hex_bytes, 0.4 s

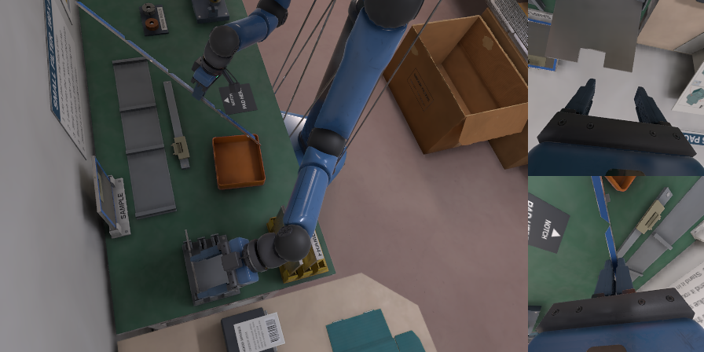R -87 936 691, -32 95 -4, -47 -20 -86, 9. L -39 857 140, -84 50 -23, 27 0 -96, 70. Base. Camera 1082, 11 90 41, 99 -12 0

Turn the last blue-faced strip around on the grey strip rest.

6A7ACBB2B9C3934D0AFFF7FA806846800800800403800800800
